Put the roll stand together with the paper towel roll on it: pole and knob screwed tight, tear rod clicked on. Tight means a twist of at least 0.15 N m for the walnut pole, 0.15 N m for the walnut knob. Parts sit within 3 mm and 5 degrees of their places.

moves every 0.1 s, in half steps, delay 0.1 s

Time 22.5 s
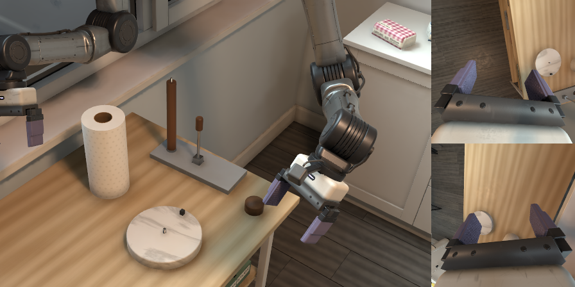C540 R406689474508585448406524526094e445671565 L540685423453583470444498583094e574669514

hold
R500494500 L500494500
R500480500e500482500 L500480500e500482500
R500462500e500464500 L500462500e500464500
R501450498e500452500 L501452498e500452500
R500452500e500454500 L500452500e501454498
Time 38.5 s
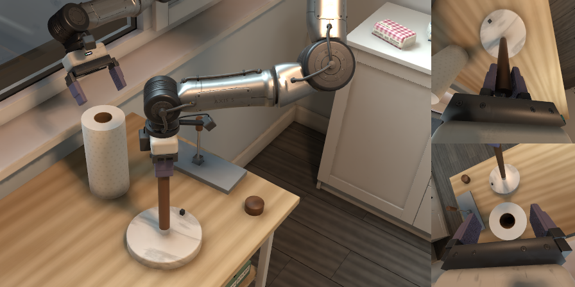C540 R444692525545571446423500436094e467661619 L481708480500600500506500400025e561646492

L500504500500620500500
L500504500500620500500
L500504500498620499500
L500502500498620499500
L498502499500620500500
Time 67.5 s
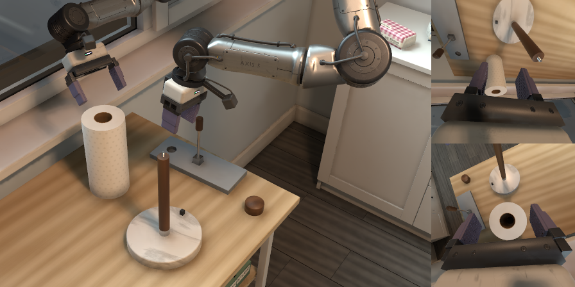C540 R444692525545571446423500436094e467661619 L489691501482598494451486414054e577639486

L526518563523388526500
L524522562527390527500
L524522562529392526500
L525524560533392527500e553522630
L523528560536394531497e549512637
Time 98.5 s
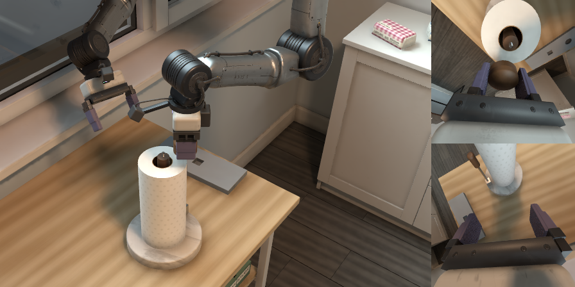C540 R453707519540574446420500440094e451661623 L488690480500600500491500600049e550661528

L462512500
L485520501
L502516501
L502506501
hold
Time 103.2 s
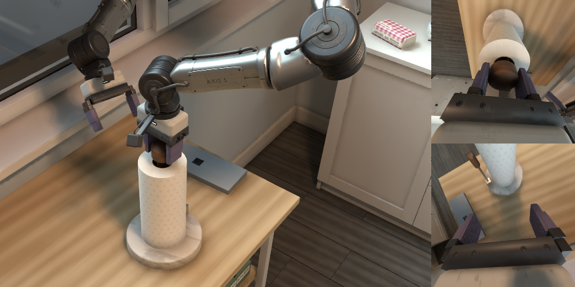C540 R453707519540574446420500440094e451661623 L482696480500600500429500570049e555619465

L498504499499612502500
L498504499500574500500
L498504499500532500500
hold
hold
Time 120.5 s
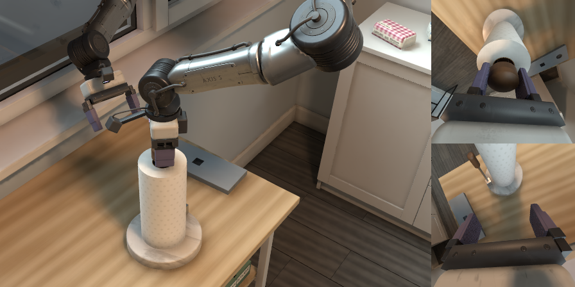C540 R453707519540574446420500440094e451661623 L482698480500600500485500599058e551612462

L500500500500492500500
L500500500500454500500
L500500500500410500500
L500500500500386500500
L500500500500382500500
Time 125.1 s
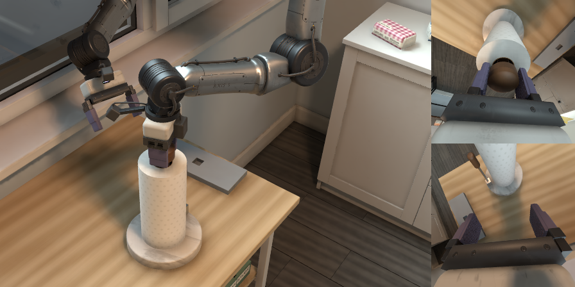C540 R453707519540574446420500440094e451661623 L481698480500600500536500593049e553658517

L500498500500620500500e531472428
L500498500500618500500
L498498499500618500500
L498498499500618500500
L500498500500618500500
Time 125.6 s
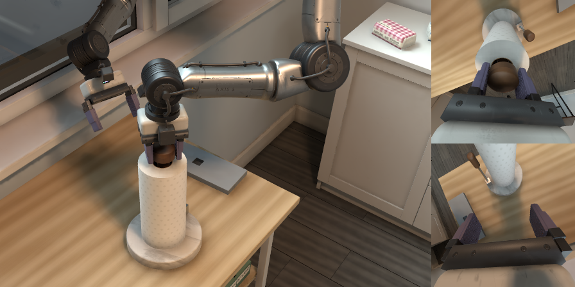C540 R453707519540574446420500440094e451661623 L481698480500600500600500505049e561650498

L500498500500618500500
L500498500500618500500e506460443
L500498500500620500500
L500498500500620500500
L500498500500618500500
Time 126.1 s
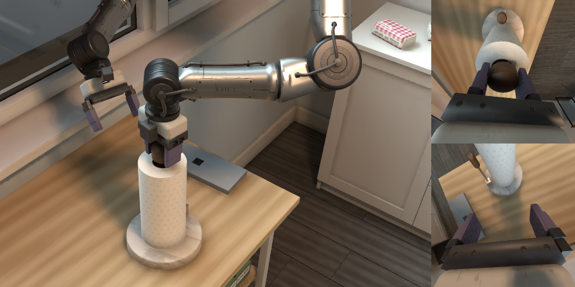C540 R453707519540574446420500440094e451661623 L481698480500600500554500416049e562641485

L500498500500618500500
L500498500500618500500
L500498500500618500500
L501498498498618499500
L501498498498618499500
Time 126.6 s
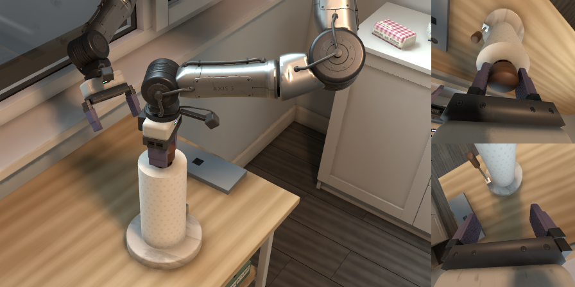C540 R453707519540574446420500440094e451661623 L481698480500600500464500407049e561634477

L501498498498618499500
L499498497498620499500
L499498497498620499500
L499500497500620500500
L499500497500618500500e481462473
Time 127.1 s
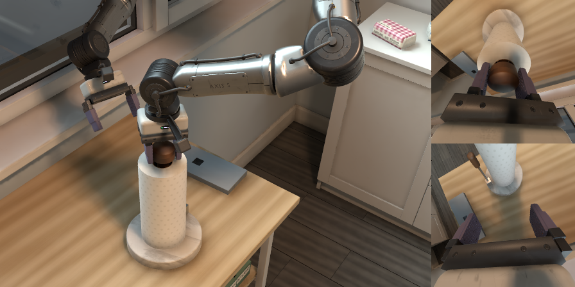C540 R453707519540574446420500440094e451661623 L482698480500600500401500485049e558625470

L499500497500618500500
L498500499498618499500
L498500499498618499500
L498500499500612500500
L498498499500602500500
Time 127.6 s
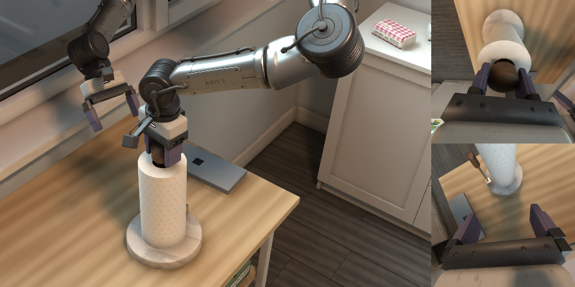C540 R453707519540574446420500440094e451661623 L482698480500600500437500577049e553617464

L498498499500580500500
L496498499500560500500
L498498499500542500500
L498498499500528500500
L500500500500518500500
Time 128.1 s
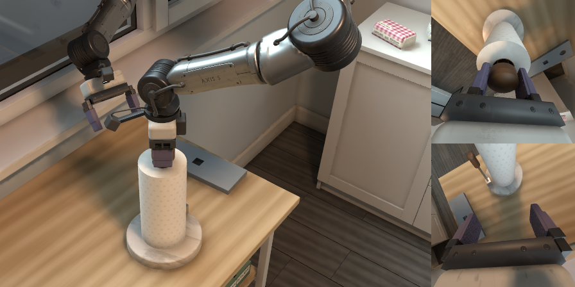C540 R453707519540574446420500440094e451661623 L481698480500600500496500600049e550612461

L500500500500512500500
L500500500500510500500
hold
hold
L500500500500506500512
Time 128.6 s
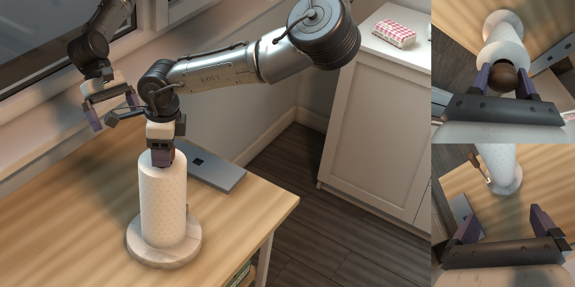C540 R453707519540574446420500440094e451661623 L481698480500600500504500600049e550611461

hold
hold
hold
hold
hold
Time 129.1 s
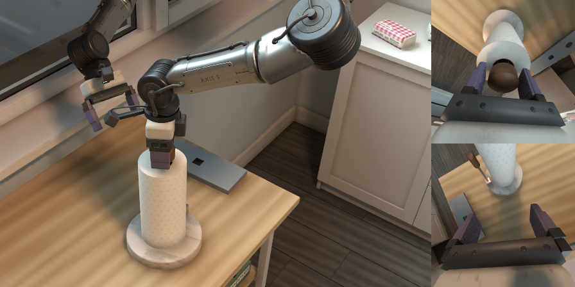C540 R453707519540574446420500440094e451661623 L481698480500600500506500600061e549611461

L500498500500498500504
L500488500500494500500
L500476500499488502512
L503456499499478502500
L506442500501470504510
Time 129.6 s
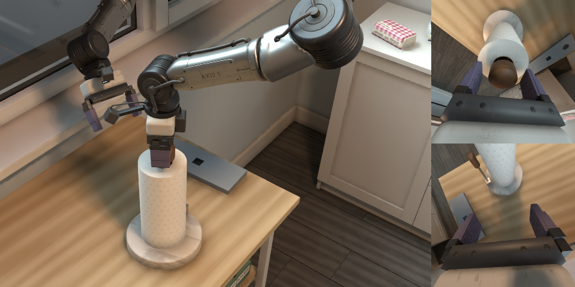C540 R453707519540574446420500440094e451661623 L481695480499600500500500600077e550610460

L513442498505468512500
L521456498506472521503
L530472499508476528500
L534482500509478532503
L534486498508478534500
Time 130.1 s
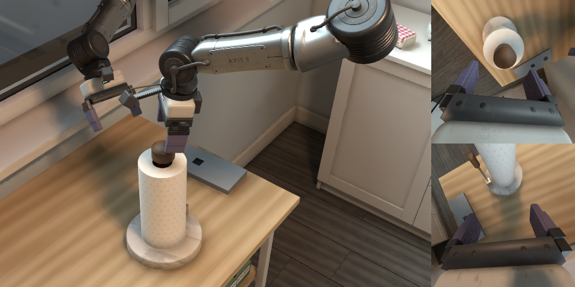C540 R453707519540574446420500440094e451661623 L486683480483599503476493597090e564606459

L534486498508480534503
L532484498508480534500
L532484498507482532500
L526488498507486525500
L518492497505490518500
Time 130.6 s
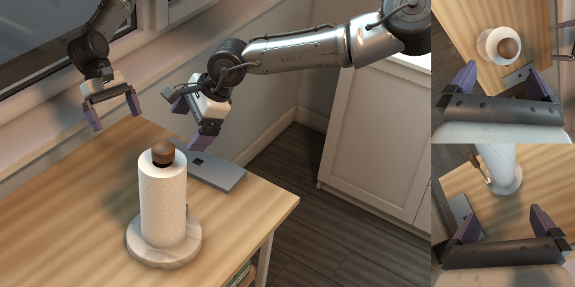C540 R453707519540574446420500440094e451661623 L494679479455589503464478591092e587605464

L507496498
hold
hold
L500500500
hold
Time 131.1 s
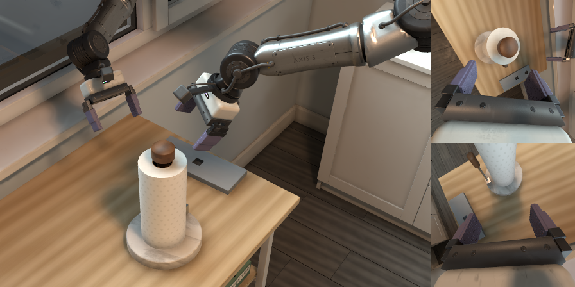C540 R453707519540574446420500440094e451661623 L496679479450587503462475589092e592604466

hold
hold
hold
hold
hold
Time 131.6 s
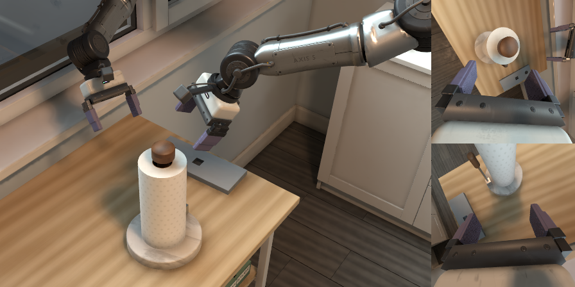C540 R453707519540574446420500440094e451661623 L496678479450587503462475589092e592604466

done
